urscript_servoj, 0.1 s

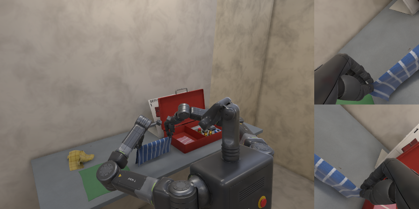R joints 99 35 -75 95 62 -82 52, 598 -125 135, 1 0 -100, 99 11 1, 0, tips 14 39 126, 18 52 126, 5 50 126, -13 47 121, -28 49 109. L joints 89 28 -61 96 52 -93 51, 590 99 135, 2 0 -100, -100 9 -2, 0, tips 16 -41 125, 21 -54 126, 4 -48 125, -13 -47 121, -28 -49 109. Torso joints 205. Base. Camera -380 598 782, 79 -51 -34, -55 -84 -1
servoj([1.7215, 0.6064, -1.3106, 1.6523, 1.0810, -1.4355, 0.9074]) # right
rq_move(255) # right
set_thumb([0.014, 0.039, 0.126]) # right
set_index([0.018, 0.052, 0.126]) # right
set_middle([0.005, 0.050, 0.126]) # right
set_ring([-0.013, 0.047, 0.121]) # right
set_little([-0.028, 0.049, 0.109]) # right
servoj([1.5457, 0.4910, -1.0626, 1.6701, 0.9048, -1.6200, 0.8845]) # left
rq_move(255) # left
set_thumb([0.016, -0.041, 0.125]) # left
set_index([0.021, -0.054, 0.126]) # left
set_middle([0.004, -0.048, 0.125]) # left
set_ring([-0.013, -0.047, 0.121]) # left
set_little([-0.028, -0.049, 0.109]) # left
set_torso([0.205])
set_base([0.000, 0.000, 0.0000])

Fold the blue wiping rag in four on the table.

servoj([1.7254, 0.6484, -1.2952, 1.7744, 1.0808, -1.4837, 0.9722]) # right
set_thumb([0.018, 0.066, 0.115]) # right
set_index([0.019, 0.037, 0.120]) # right
set_middle([0.004, 0.044, 0.122]) # right
set_ring([-0.013, 0.048, 0.122]) # right
servoj([1.5340, 0.5256, -1.0439, 1.7941, 0.9122, -1.6740, 0.9487]) # left
set_thumb([0.018, -0.065, 0.114]) # left
set_index([0.020, -0.039, 0.120]) # left
set_middle([0.004, -0.042, 0.122]) # left
